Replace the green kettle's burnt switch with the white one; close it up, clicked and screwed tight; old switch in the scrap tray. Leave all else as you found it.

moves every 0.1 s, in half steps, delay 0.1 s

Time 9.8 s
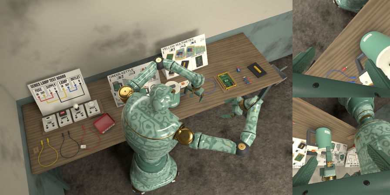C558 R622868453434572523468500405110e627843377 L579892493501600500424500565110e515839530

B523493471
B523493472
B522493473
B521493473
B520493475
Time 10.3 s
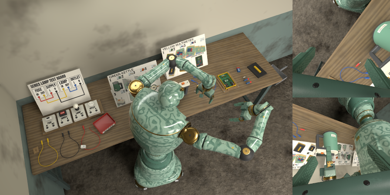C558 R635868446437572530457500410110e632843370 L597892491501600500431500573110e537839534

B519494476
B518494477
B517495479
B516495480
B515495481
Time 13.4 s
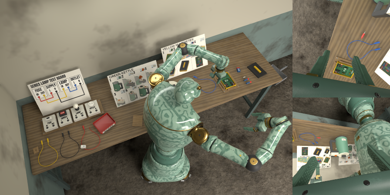C558 R657868430444572541441500419110e639843356 L619883527501600500452501588050e556839563

L444482608500504500500
L441484605500504500500e423508540
L434484600501506501500e425512533
L426488594
L419490590501504501500
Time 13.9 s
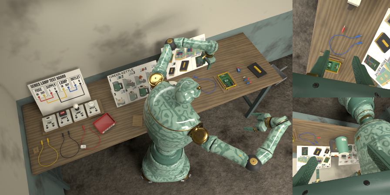C558 R656868430444572541441500419110e639843356 L603879556501600500456501590050e535840575

L417490587500504500500
L414492584499504501500
L410496579500504503500
L404500573501504501500
L398502566501506501500
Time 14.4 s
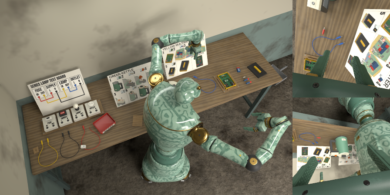C558 R656868430444572541441500419110e639843356 L580877579501600499459501591050e511843579

L394504559
L393506554500504500500
L390508551500504500500
L388512543501504501500
L384514533501504501500
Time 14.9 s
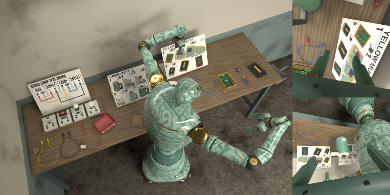C558 R656868430444572541441500419110e639843356 L551878596501600500463501593050e486849576

L383516526500506500500
L383518523
L385520516500504503500
Re500502500 L382520507500504503500e426504443
L381522497500504500500e420494430
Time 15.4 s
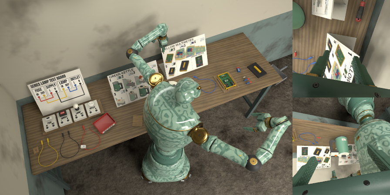C558 R656868430444572541441500419110e639843356 L519883602501600500467500594050e463855564

L381522491500504500500e427492426
L386522487501504501500e441504432
L397520488501504501500
L424516491500504500500
L451512493e482500471
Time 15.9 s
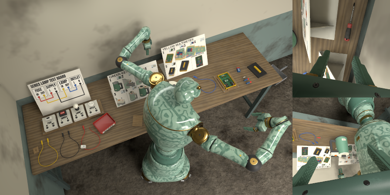C558 R656867430444572541441501419110e639843355 L488889600501600500471500596050e445856545

L478504496e491492484
hold
hold
hold
hold
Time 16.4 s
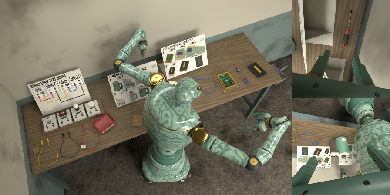C558 R656868430444572541441500419110e639844356 L481891599500600500472500596050e443856541

L500500500e496476493
L500500500e495452488
Le496442487
Le499440487
Le503440489
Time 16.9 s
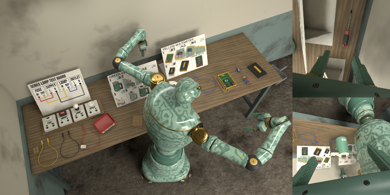C558 R656868430444572541441500419110e639844356 L481891599500600500472500596050e442847539

Le508440490
L497500500e512436489
Le516434491
Le522434494
Le527432494
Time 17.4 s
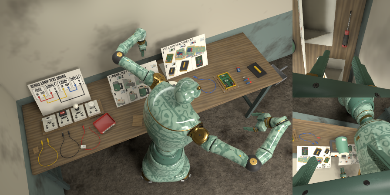C558 R656868430444572541441500419110e639844356 L481891599500600500472500596050e445830537

Le533432495
Le538434498
L497498500e543438499
Le547442501
Le548446502
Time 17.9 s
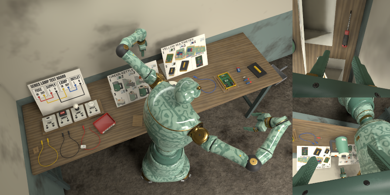C558 R656868430444572541441500419110e639844356 L481891599500600500472500596050e455812536

hold
hold
hold
L499500501500498500500
hold
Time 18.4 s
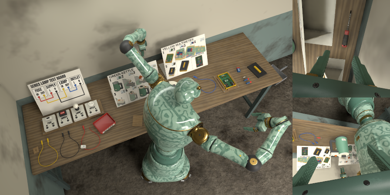C558 R656868430444572541441500419110e639844356 L481891599500600500472500596050e461805537

L500502500
L496512501503500500500
L490528504503498500500e478528506
L484552509504494502500e465548512
L481570515506494503500e475548520
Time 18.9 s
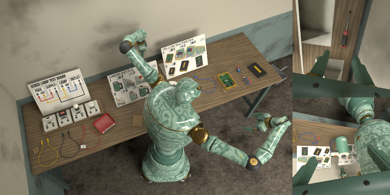C558 R656868430444572541441500419110e639844356 L480894600500600501471499596050e459808538

L482580516506494503500
L485584513504496502500
L488586508504498502500
L493586504503498500500
L497582503
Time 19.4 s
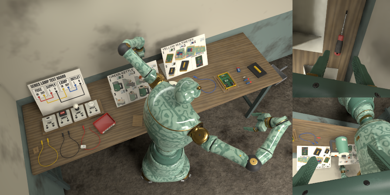C558 R656868430444572541441500419110e639844356 L476916603498600505467495594050e456820545

L498570504
L499548501
L497528500
hold
L500502500
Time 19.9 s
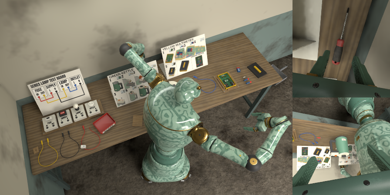C558 R656868430444572541441500419110e639844356 L475933604499600505466495594050e457828552

hold
hold
L500514500
L501534501
L501560501
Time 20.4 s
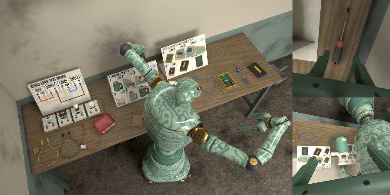C558 R656868430444572541441500419110e639844356 L476935604499600505466495594050e457829553

L501578504499502501500
L501582504
L501576501
L500562500
L499550501
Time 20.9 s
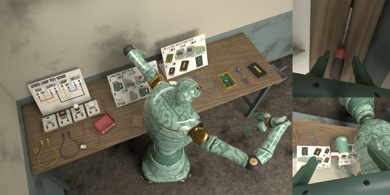C558 R656868431444572541441500419110e639844356 L476956605498600504467496594050e461842561

L499534501
L500520500
L500510500
hold
hold
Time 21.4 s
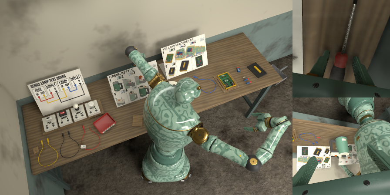C558 R656868430444572541441500419110e639844356 L476963605498600504467495594050e464848564

L500498500503500500460
L500498500501500501460
L500498500500500500460
hold
hold
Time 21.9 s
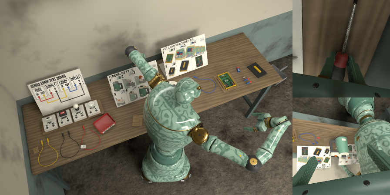C558 R656868430444572541441500419110e639844356 L476963605498600505467495594026e464848564

hold
hold
L499486499
L499466499
L500438497
L503412494
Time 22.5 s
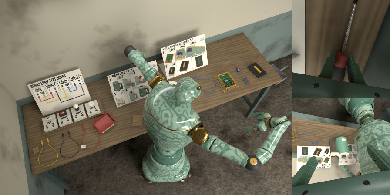C558 R656868431444572541441500419110e639844356 L476958605498600505467494594026e463845563

L502392493
L502380493
L503374494e474434445
L503372494
L503370494
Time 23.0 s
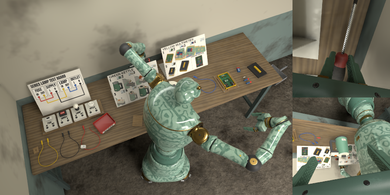C558 R656868430444572541441500419110e639844356 L477926604498600506467494594026e457827551

L505370493
L505374493
L505384493
L504412496e499478469
L503444497499500499500e491498481
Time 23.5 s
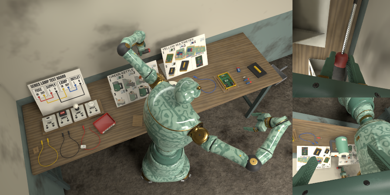C558 R656868430444572541441500419110e639844356 L478893602497600506467494594026e456811537

L500472500e492504491
hold
hold
hold
hold
Le482524501
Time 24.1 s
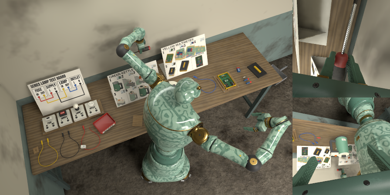C558 R656868430444572541441500419110e639844356 L478888602498600505467494594026e454811535

Le466550501
L500500500e462562502
Le467564505
Le473564506
Le478564509
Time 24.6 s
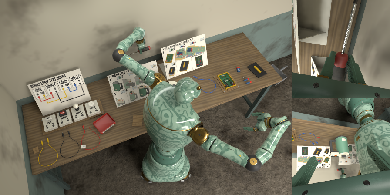C558 R656868430444572541441500419110e639844356 L478888602498600505467494594026e447823535

L501498499e483562510
Le487560509
Le491562511
L503500500497502500500e495558513
Le499550514
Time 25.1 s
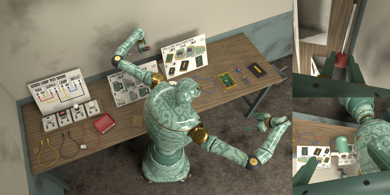C558 R656868430444572541441500419110e639844356 L478888602498600505467494594026e442841537

L500500500500500500500
hold
hold
hold
L500498500
L508498500
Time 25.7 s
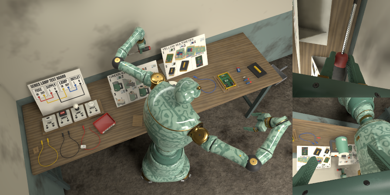C558 R656868430444572541441500419110e639844356 L478888602498600505467495594026e442847538

L525498501500504497500
L551498502500508494500
L583500505502512490500e521508535
L609500509503514489500e530512548
L621498509502518487500e540516559
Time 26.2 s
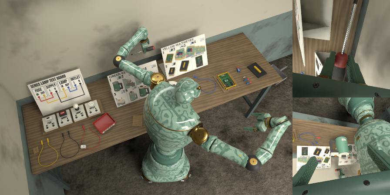C558 R656868430444572541441500419110e639844356 L489888603503600506472495596026e445848543

L623496502501518486500
L622496492502518485500
L623496483501518486500
L623494478501518486500
L622492470501518486500
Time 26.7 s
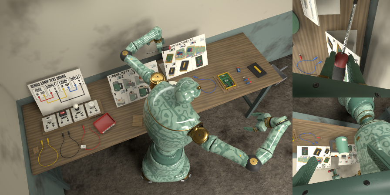C558 R656868430444572541441500419110e639843356 L522888602515599505488496599026e457850558

L618490463501518486500
L614490456499518484500
L613488449498518486500
L610486443498518486500
L608484437498518486500
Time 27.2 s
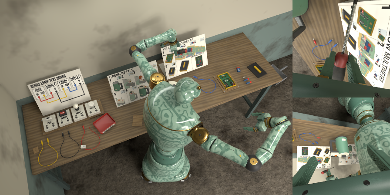C558 R656868430444572541441500419110e639843356 L555886592528596501504497600026e473852570

R497496506500500500460 L602482431498518486500
R494490517500500500460 L596480424497518484500
R487478536500500500473 L592480419495518486500
R479466563 L589478416496518487500e573498518
R473456584e523474549 L585476412495518486500
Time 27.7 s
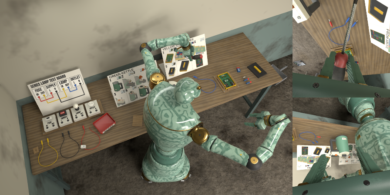C558 R655865434444572541441500419062e641842358 L583881573540592493521498598026e493854578

R470450595e524464562 L578474407495518486500
R467446598 L570472401495518486500
R466448596 L563472397494518487500
R468446596 L559470395494518487500
R468446596 L553470392494518487500
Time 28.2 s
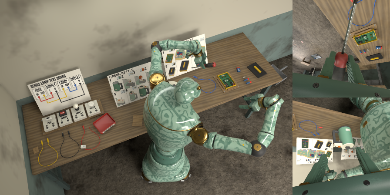C558 R647852460444572541441500419062e647834375 L604874547548586482537499593026e514853580

R470448595 L548468389494518487500
R470450589 L539468386492518488500
R475458577 L531468385492518488500
R483470553 L527470389492516488500
R490482531 L522474405493514490500
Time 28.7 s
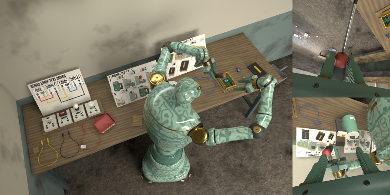C558 R639839484444572540441500419062e648825398 L617867517552579468553500585026e536851576

R497492511 L514480436495510494500
L509488465496506496500
L502494487
hold
hold
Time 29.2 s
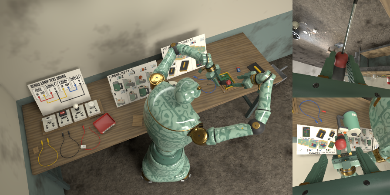C558 R638837488444572541441500419062e647824402 L621862501554574460559500581026e546849571

L500500500
hold
hold
R497498500 B500499504
B499497511
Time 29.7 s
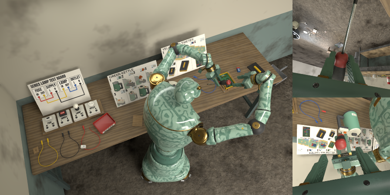C558 R638837488444572541441500419062e647824401 L621862501554574460559500581026e545850571

B498494520
B498492528
B497490536
B496488544
B496486551
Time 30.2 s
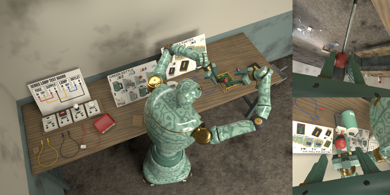C558 R634837495440572535449500414062e651824408 L616862506558574466551500586026e536850569

B496484558
B496482563
B495481568
B495480573
B495479576
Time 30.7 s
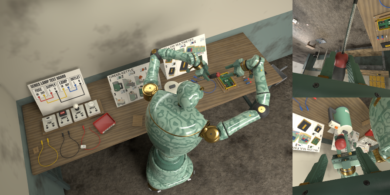C558 R623837508433572520471500404062e660824427 L602862515564574481529500596026e511850558

B495478580
B495477581
B494477581
B494477581
B495478580
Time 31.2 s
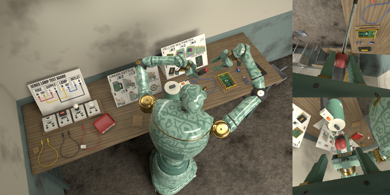C558 R604837521430572499501500400062e664824455 L582862521567574501499500600026e482850535

B495478579
B495479576
B495480572
B495481568
B495483562
